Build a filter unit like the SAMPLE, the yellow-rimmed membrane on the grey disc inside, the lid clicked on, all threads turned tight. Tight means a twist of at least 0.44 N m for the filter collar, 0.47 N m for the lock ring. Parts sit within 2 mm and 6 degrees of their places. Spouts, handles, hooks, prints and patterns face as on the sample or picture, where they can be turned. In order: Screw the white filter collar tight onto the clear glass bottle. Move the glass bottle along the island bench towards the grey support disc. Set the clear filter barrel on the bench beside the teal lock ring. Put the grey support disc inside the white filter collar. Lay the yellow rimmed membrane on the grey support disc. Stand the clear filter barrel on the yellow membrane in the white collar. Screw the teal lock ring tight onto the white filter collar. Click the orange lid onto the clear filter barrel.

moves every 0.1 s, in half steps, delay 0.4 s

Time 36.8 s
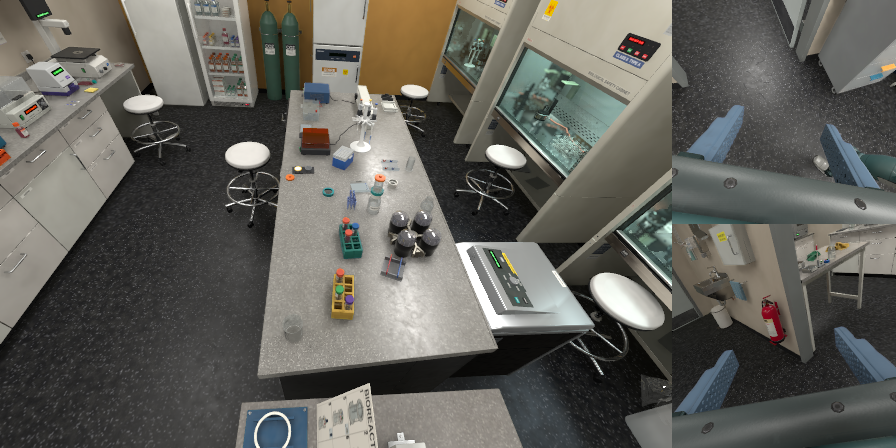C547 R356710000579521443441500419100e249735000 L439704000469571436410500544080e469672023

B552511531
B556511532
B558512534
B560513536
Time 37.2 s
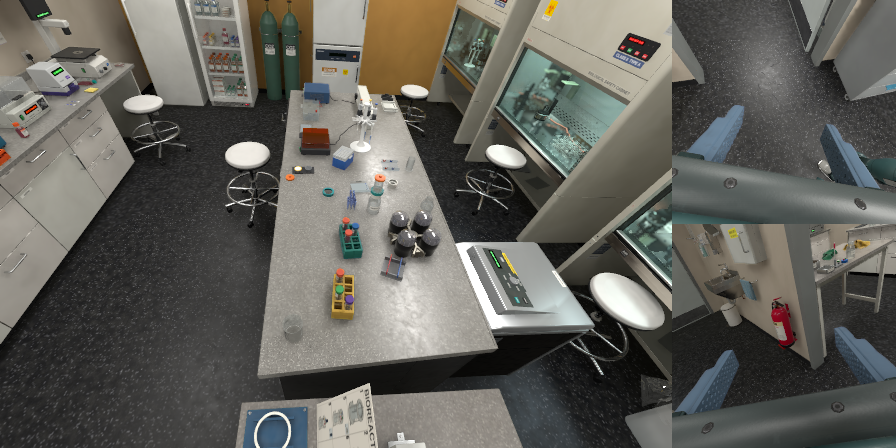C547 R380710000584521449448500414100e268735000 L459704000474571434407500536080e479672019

B562513537
B564513538
B566514539
B568514540
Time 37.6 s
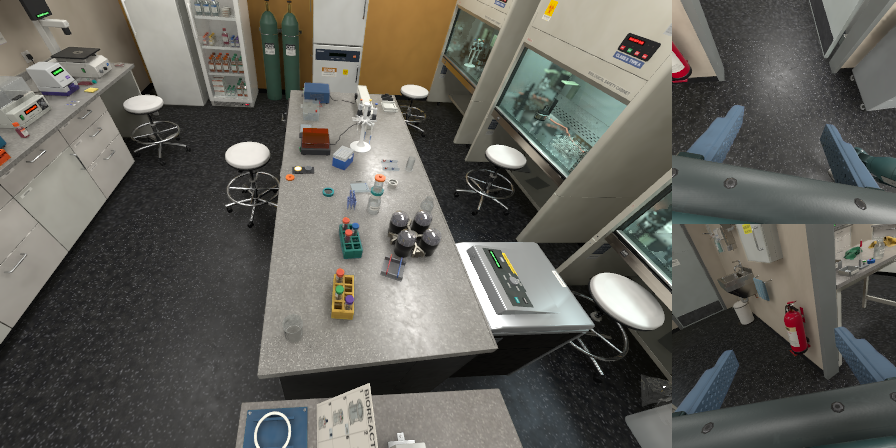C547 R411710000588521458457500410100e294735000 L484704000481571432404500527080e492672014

B569514540
B571515541
B572515542
B572516543
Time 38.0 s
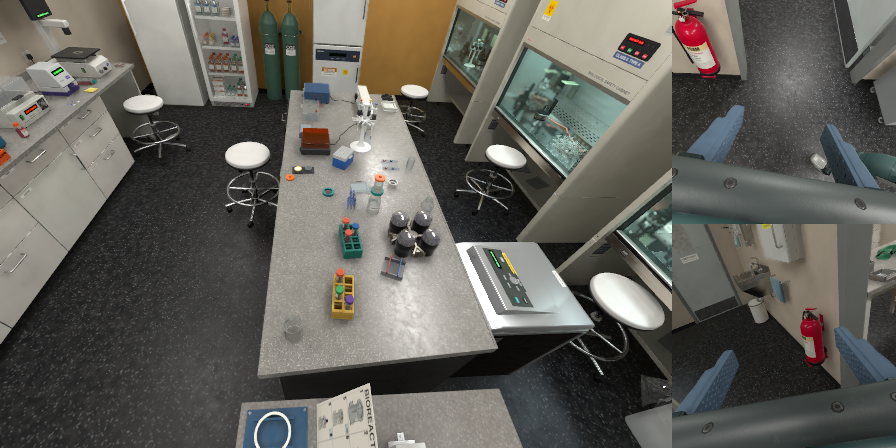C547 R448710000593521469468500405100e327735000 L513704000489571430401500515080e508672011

B572516543
B573516543
B574515543
B574515543
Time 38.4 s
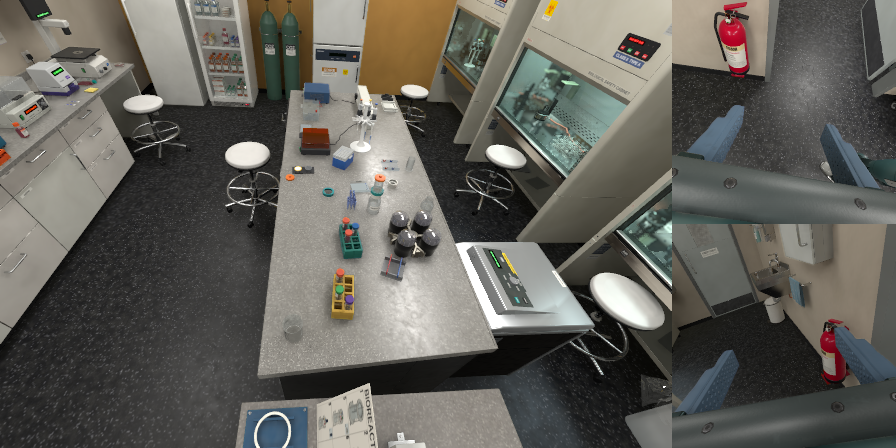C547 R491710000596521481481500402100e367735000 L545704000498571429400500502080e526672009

B574516543
B572516543
B572516543
B572515543
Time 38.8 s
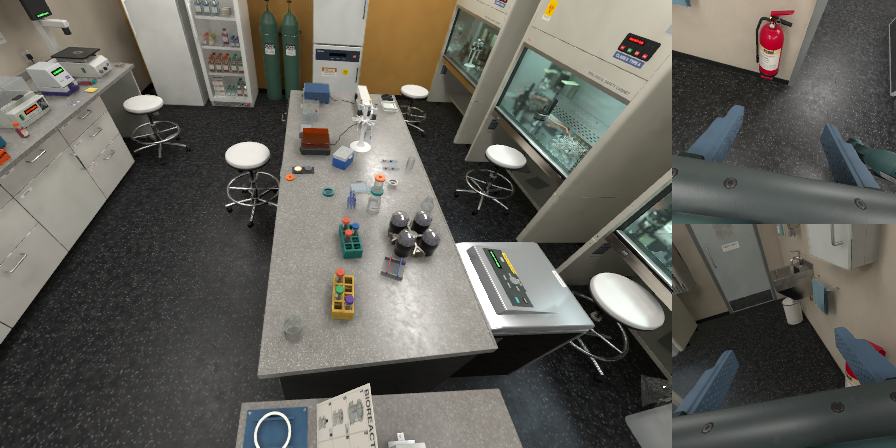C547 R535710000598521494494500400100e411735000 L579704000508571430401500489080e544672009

B572515542
B570515541
B569515541
B567514540
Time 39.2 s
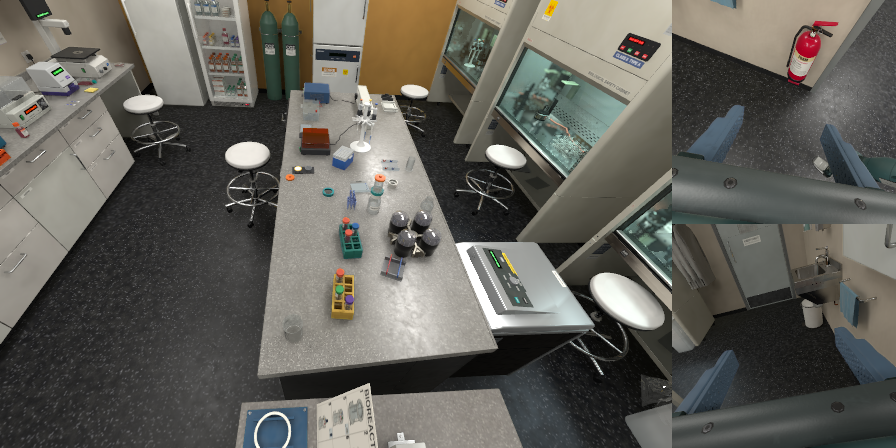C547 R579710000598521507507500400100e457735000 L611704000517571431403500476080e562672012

B565513538
B563513537
B562513537
B561513536
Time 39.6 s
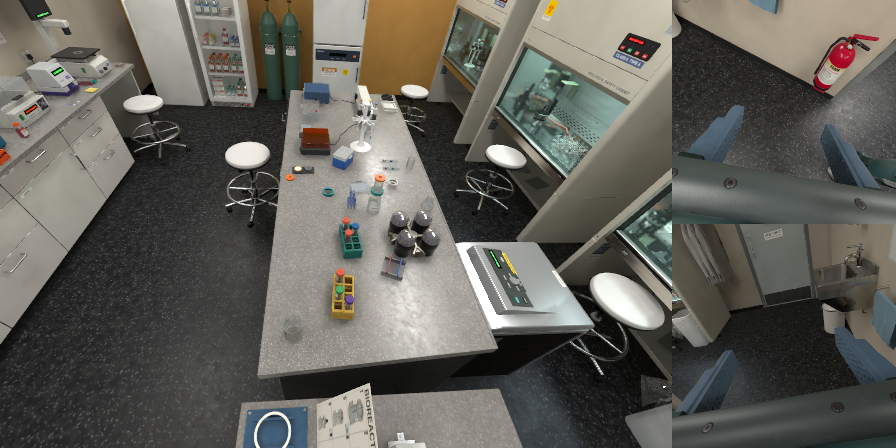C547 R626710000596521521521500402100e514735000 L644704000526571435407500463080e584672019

B558512534
B555511532
B552510530
B550510529
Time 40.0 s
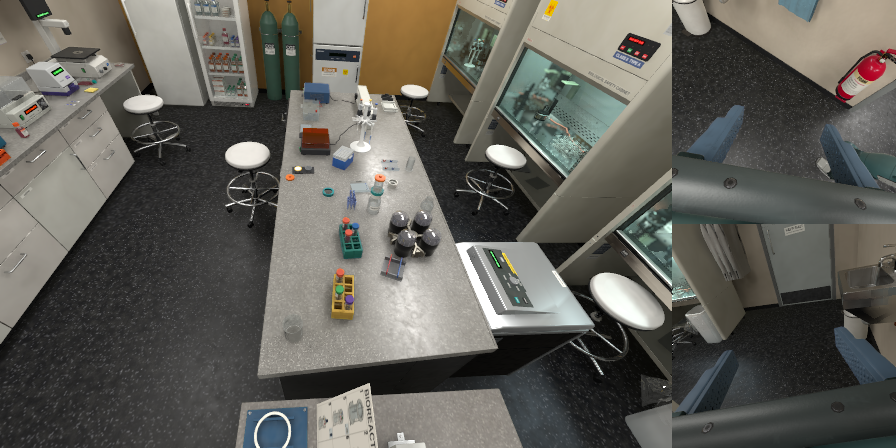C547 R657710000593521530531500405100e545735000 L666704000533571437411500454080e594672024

B547510528
B544509526
B541508524
B537507522
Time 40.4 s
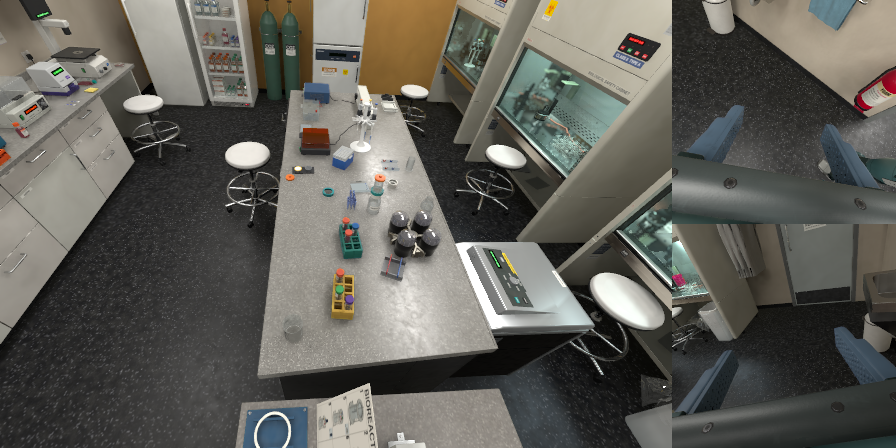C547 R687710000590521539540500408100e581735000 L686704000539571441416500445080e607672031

B534506520
B531506518
B528505516
B524504514
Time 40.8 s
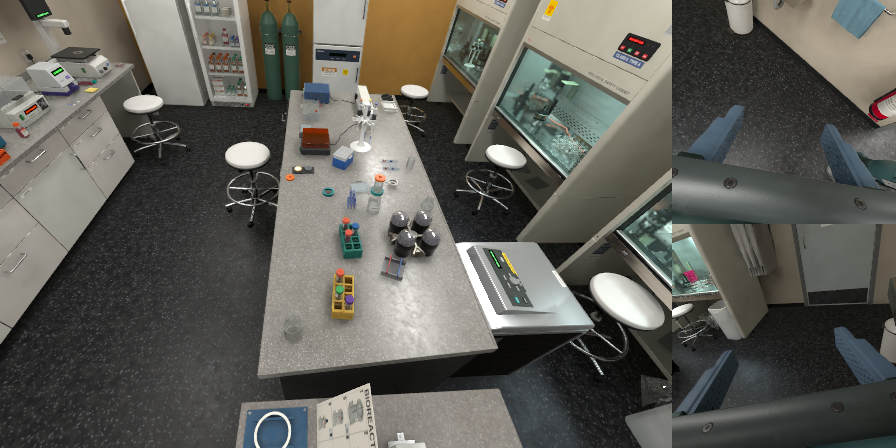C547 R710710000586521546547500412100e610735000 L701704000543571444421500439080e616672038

B520504512
B517503510
B513502508
B509502505
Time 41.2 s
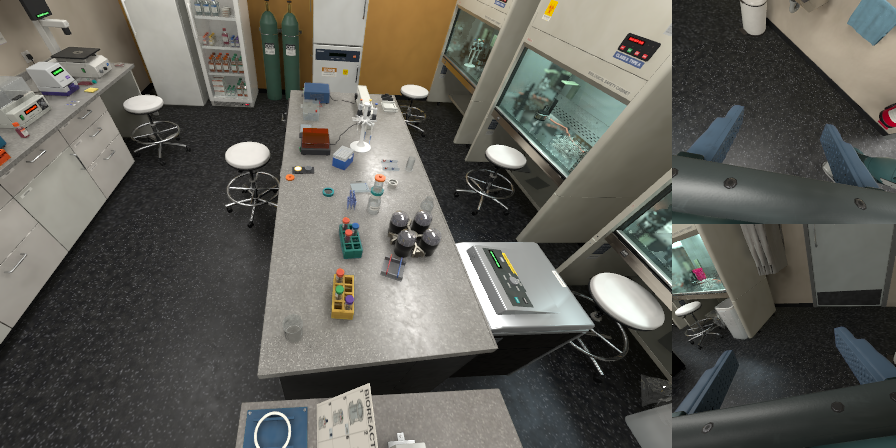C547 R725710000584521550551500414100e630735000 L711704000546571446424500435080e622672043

B505501503
hold
hold
hold
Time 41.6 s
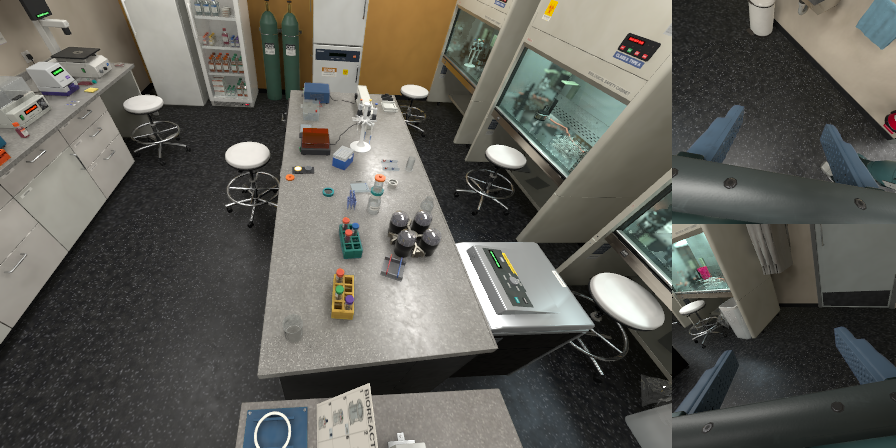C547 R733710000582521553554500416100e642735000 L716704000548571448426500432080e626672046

B499501501
B496502504
B491504507
B487507511
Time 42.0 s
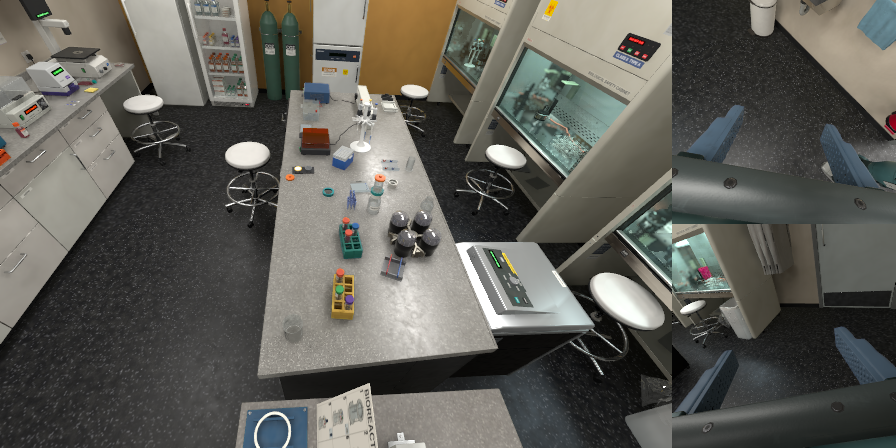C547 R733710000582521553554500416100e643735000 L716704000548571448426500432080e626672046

B482509514
B478511518
B474512521
B470514524
